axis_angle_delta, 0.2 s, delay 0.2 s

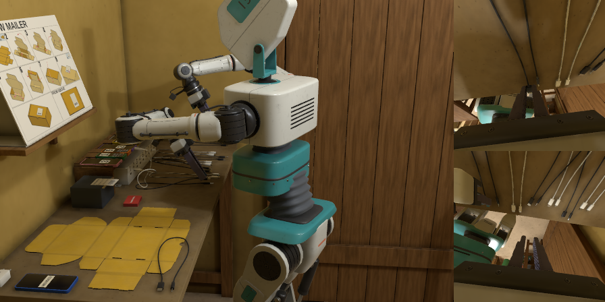R 382 -171 177, -43 -21 -88, 44 -90 0, 21. L 331 -1 46, -46 -25 -86, 47 -88 0, 15. Base. Camera -717 1406 703, 53 -79 -31, -83 -55 -2

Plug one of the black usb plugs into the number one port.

right position: 4.8 -0.8 -2.0; rotation: -0.65 -0.71 0.28 0.1
left position: 2.2 0.2 5.3; rotation: 0.00 0.01 1.00 32.4; gripper: 0.0
base: 0.0 0.0 0.0
